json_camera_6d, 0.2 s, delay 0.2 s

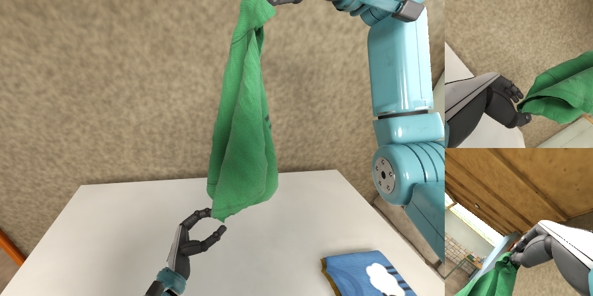R 52 -219 281, -88 46 15, -46 -72 -52, 0, tips 14 37 125, 22 49 125, 4 46 124. L -15 178 484, 88 -42 23, 43 47 -77, 35, tips 15 -23 124, 21 -72 125, 4 -73 126. Base. Head -6 32. Camera 1491, 0 -85 -52
{"right": {"position": [0.052, -0.219, 0.281], "rotation": [0.132, 0.520, -0.844, -0.463, -0.721, -0.516], "gripper": 0.000, "thumb": [0.014, 0.037, 0.125], "index": [0.022, 0.049, 0.125], "middle": [0.004, 0.046, 0.124]}, "left": {"position": [-0.015, 0.178, 0.484], "rotation": [-0.216, -0.773, -0.596, 0.432, 0.472, -0.769], "gripper": 0.035, "thumb": [0.015, -0.023, 0.124], "index": [0.021, -0.072, 0.125], "middle": [0.004, -0.073, 0.126]}, "base": [0.000, 0.000, 0.000], "head": [-0.100, 0.550]}

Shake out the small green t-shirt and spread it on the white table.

{"right": {"position": [0.052, -0.219, 0.280], "rotation": [0.132, 0.520, -0.844, -0.462, -0.721, -0.516], "gripper": 0.000, "thumb": [0.020, 0.075, 0.105], "index": [0.018, 0.024, 0.112], "middle": [0.005, 0.037, 0.118]}, "left": {"position": [0.002, 0.170, 0.490], "rotation": [-0.217, -0.772, -0.597, 0.431, 0.473, -0.769], "gripper": 0.038, "thumb": [0.016, -0.021, 0.125], "index": [0.021, -0.073, 0.126], "middle": [0.004, -0.073, 0.126]}, "base": [0.000, 0.000, 0.000], "head": [-0.100, 0.551]}
